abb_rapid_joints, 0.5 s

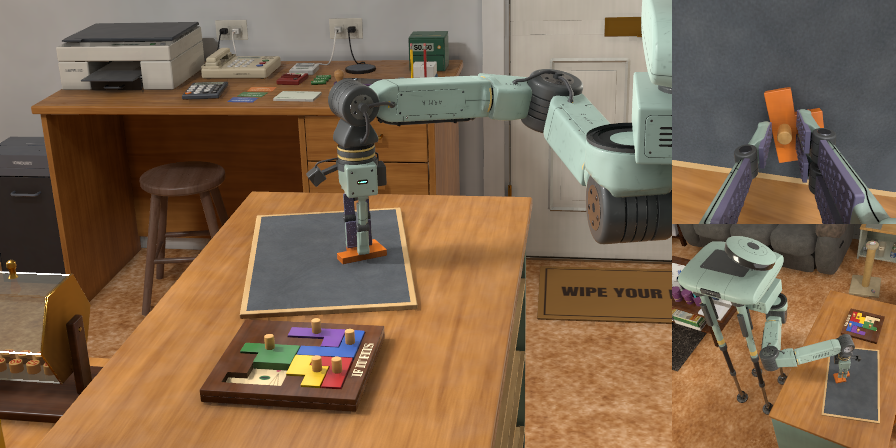R joints 75 99 -80 108 -78 96 12, 668 -160 42, 0 0 -100, 39 -92 0, 25. Torso joints 618. Base. Camera 290 1565 757, 22 -91 -36, -97 -21 -6
MoveAbsJ [74.7,99.5,-80.4,107.7,-78.2,96.1,11.5], vmax, fine, tool0;
g_MoveTo 24.8;
Set_torso [618.4];
Set_base [0.0,0.0,0.0];

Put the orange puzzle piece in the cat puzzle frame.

MoveAbsJ [74.7,100.2,-79.5,107.3,-77.2,96.8,11.5], vmax, fine, tool0;
g_MoveTo 0.3;
Set_base [-0.1,-0.2,0.0];
